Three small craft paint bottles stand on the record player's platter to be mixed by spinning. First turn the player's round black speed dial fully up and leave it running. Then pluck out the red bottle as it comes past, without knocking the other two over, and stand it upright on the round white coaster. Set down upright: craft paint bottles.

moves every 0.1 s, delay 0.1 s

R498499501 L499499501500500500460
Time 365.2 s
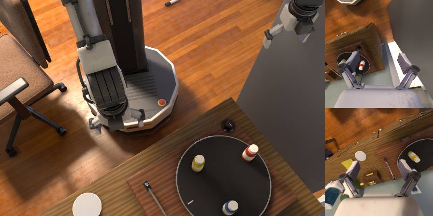C565 R474688327500600500598500519096e447593390 L588683390500600500598500520096e586577451

R497499501501501499500 L496502498500499500460
R496499501502503498500 L492506494499498499460
R494500500505507496500 L485513486498497499460
R492500499507510494500 L479520478497496499500
R489500499509513492500 L474527471496494499500
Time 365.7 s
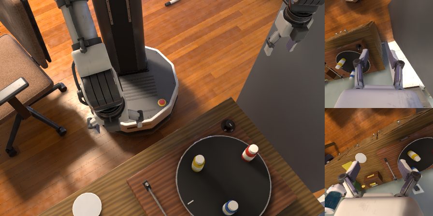C565 R472688327505600506599495511096e444594387 L583688385501600498597500523047e580577441

R488500499510514491500 L469532465495493499500
R487500499511514491500 L466535462495493499500
R485500498510514492500 L465536462495494499500
R484500498510514492500 L466536462495494499500
R485500499510514491500 L467538463495494499500
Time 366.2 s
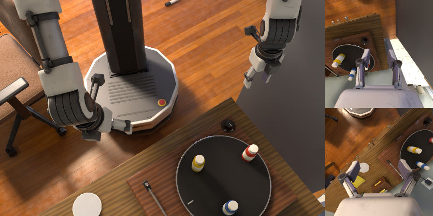C565 R466689325522596520597481485096e433596380 L568705366504600493594499534047e559585414

R486499499510514491500 L470541466495494499500
R487499499510514492500 L473547471495494499500
R489499499511514492500 L480550479495494499500
R491500499511514491500 L488550487495494499500
R492499500510514491500 L495544494496495500500
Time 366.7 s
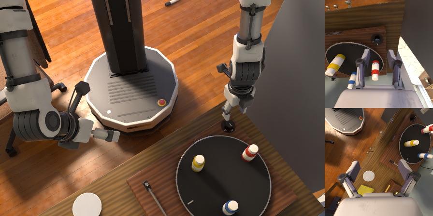C565 R461689324539588528588473460096e424599375 L557726353507599488590499543047e546600399

R493499501509513492500 L498536499497497500500
R495498501508511493500 L499527502
R496499501506508495500 L500519502
R497499501504505497500 L500512502
hold
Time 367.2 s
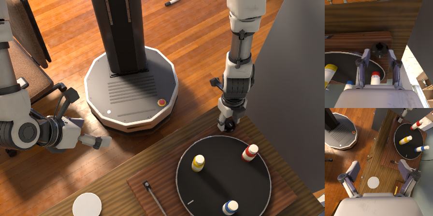C565 R458689323555578531575471441096e415602372 L557741352508599485589500546047e545616393

hold
hold
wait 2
R499499502 L499498502
R499499503 L499498503
hold
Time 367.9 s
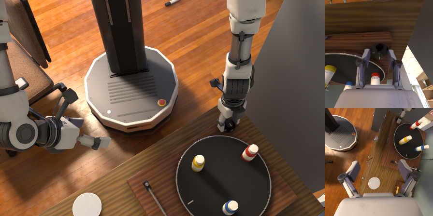C565 R458689323555578531575471440096e415602372 L556742352508599485589500546047e545616394

hold
hold
L500499501499500500460
L501500501499500500460
L501500501500500500460
L500500501500501500475
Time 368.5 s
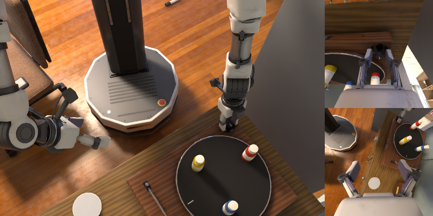C565 R458689324555578531575471440096e415602372 L557742352508598484589500546023e545616394

L500500501500506500500
L500500501500512499500
L500500501500521499500
L500500501500529500500
L500500501500534499500
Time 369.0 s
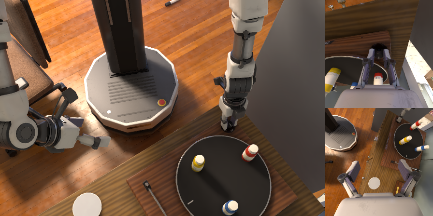C565 R458689323555578531575471440096e415602372 L557742352505598484595500532023e546616394

L500500501500535499500
L499500501500535499500
L499500500500536499500
R499499501 L499500500500536499500
L498500501500536499500
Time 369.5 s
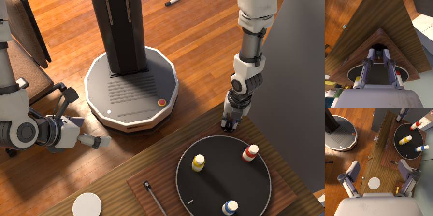C565 R458689324555578531575471440096e415602372 L557742352494598484595500468023e552617396

L498500501500533499500
L498500501500529499500
L497500501500524499500
L497500501500518500500
L497500501500512500500
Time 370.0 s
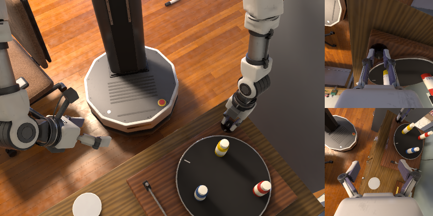C565 R458689324555578531575471440096e415601372 L558742352488599488572500430023e553619396

hold
hold
L497500502500504500540
L497500502500504500540
L498500502500504500540
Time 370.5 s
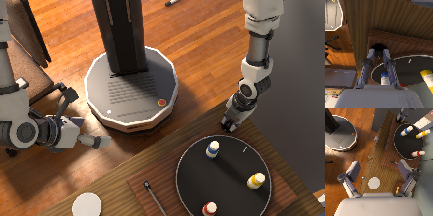C565 R458689324555578531575471440096e415601372 L557742352487599489566500424028e553619396

L499499501499502500540
R499499502 L500498501499501500535
L500498502500500500500
hold
R499499501 L499499501
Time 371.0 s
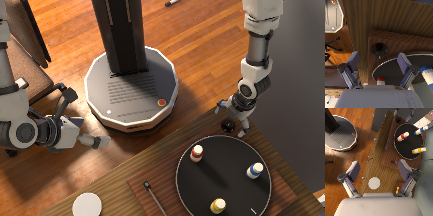C565 R458689324555578531575471440096e415601372 L557742352487598489564500423096e553619396

hold
L499494501
L499486501
L497474501
L494465501
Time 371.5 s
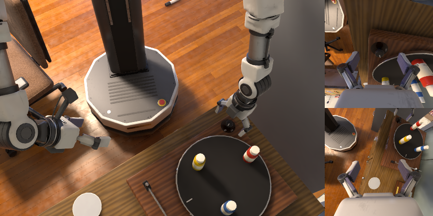C565 R458689323555578531575471440096e415601372 L557738352487598489564500423096e553615397

L483460501500499500500
L472459500499497500500
L463461494498489501500
L460465486496480501500
L463476472494474502500
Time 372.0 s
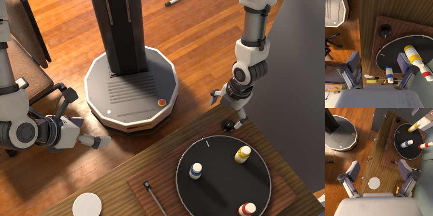C565 R458689324555578531575471440096e415601372 L546720350488598485571498430096e542597399

L467487461493471502500
L471496453493470503500
L473499451493469503500
L474499450492469502500
L473499451492469502500
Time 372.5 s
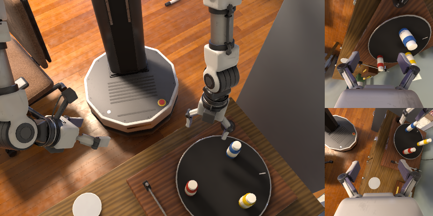C565 R458689323555578531575471440096e415601372 L531715330497596471596495473096e523602394

L475499455491469502500
L477500459491469502500
L481502466491469502500
L486504472492471502500
L491507482494478501500
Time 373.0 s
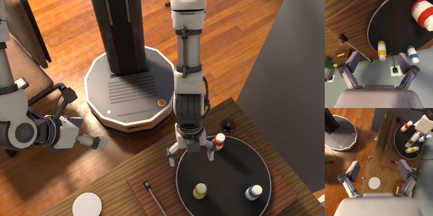C565 R457689324555578531575471440096e415601372 L520716309512591462597497525096e512615391

L495509490496487501500
R501499502 L498506497497494500500
L500502500
hold
hold
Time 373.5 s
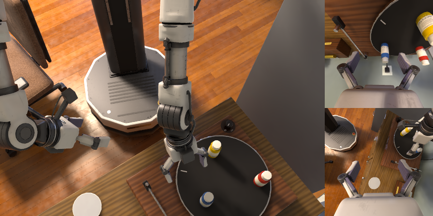C565 R458689323555578531575471440096e415601372 L518718305519590460591500541096e510620390

hold
hold
hold
hold
L501500502
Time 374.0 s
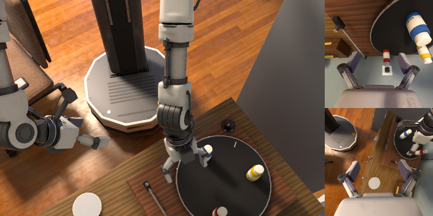C565 R458689323555578531575471440096e415601372 L518719305519590460591500541096e510620390

hold
hold
hold
hold
hold
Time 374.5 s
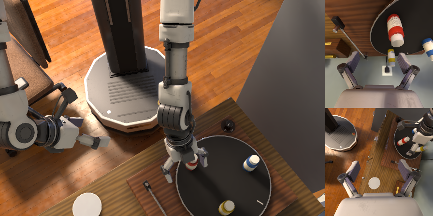C565 R458689323555578531575471440096e415601372 L519719305519590460591500541096e510620390

hold
hold
hold
hold
hold
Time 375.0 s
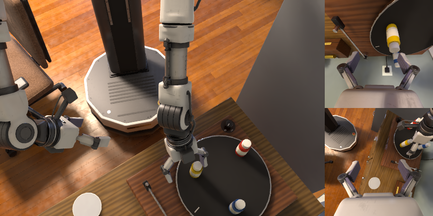C565 R458689323555578531575471440096e415601372 L519719305519590460591500541096e510620390

hold
hold
hold
hold
hold
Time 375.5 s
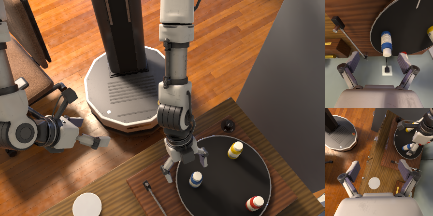C565 R458689323555578531575471440096e415601372 L519719305519590460591500541096e510620390

hold
hold
hold
L503500508502500501460
L514505538511500505460
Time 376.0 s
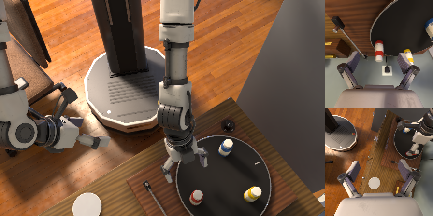C565 R458689323555578531575471440096e415601372 L519719305519590460591500541096e510620390

L531509568519500509460
L555507576516500508460
L576502562508500504460
L592500532503500501473
L597501501501500500500
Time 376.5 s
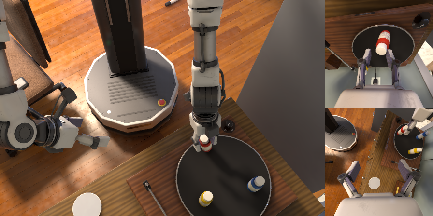C565 R457688324555578531575471440096e415601372 L542721332510597477591500541026e533606394

L589502465497500498500
L574500443492498496500
R501501501501502499500 L548499438490492494500
R502502502502503498500 L524498444490484494500
R505504503504506496500 L513488459493484495500
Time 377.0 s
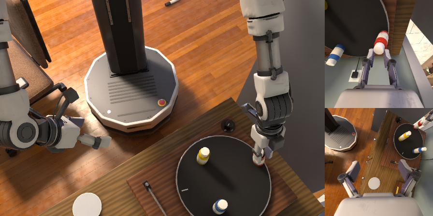C565 R459689324556577530574471439096e415602372 L577720312515594470589500546025e548630392

R509505504507509494500 L514472476
R513508505509512493500 L515456489
R517510506510513492500 L509449498
R521513506510514492500 L499449504
R523515505509514492500 L488452510
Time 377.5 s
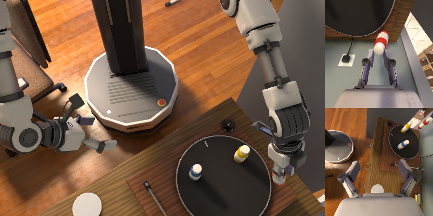C565 R464693325567568530561473425096e415606370 L583707301522592468583500556025e548635392

R525517505509514492500 L475461515500505499500
R528519506509514491500 L464474519501513499500
R530521507510514491500 L456487522503524499500
R531521506510514491500 L453496523504533499500
R531521506510514492500 L453500524504540499500
